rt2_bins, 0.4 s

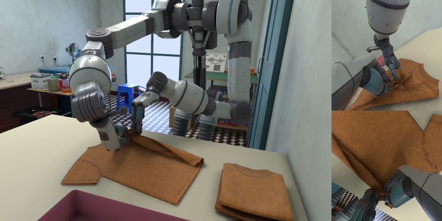R 589 -34 876, -94 -24 -24, 23 5 -97, 0, tips 22 51 152, 30 70 154, 6 69 153. L 557 0 895, 40 12 -91, -87 -25 -41, 0, tips 21 -46 154, 30 -64 155, 6 -60 154. Base. Camera 1207 520 1245, -82 -49 -31, -52 85 3

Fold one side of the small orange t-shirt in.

0 128 128 130 128 128 128 230 127 110 132 128 141 130 128 138 130 128 128 128 128 128 128 255 128 128 128 128 128 128 128 128 128 128 128 128
